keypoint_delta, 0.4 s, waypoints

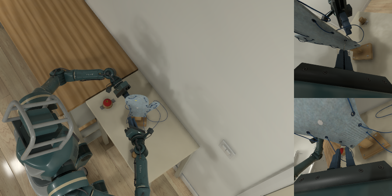R -35 1626 628, -26 30 92, 71 70 -3, 15. L -33 1620 723, 60 30 -74, -42 91 3, 1. Base. Camera 1754, 3 91 42, 100 -3 0

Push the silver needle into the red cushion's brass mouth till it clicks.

R500526487500501499500501499 L501500525502496501498505501 B500500500
